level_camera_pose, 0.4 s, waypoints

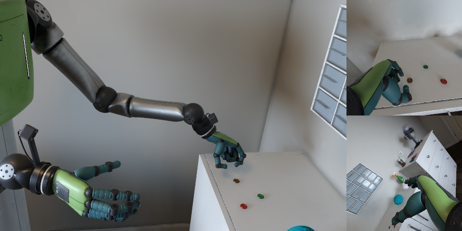R -70 431 546, 90 7 44, 44 3 -90, 96, tips 15 -12 123, 21 106 124, 4 106 125, -13 107 122, -28 104 102. L 238 636 900, 18 84 -50, -93 -1 -36, 16, tips 17 -25 107, 17 -69 107, 6 -43 74, -10 -40 66, -22 -39 59. Camera 674, 3 45 89, 100 -7 0
R483608386590507544544503410096t500500500i500500500m500500500r500500500l500500500 L560659475518584450407499464016t500500500i500500500m500500500r500500500l500500500

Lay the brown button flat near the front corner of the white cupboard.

L565668471518584450407499464017m500499500
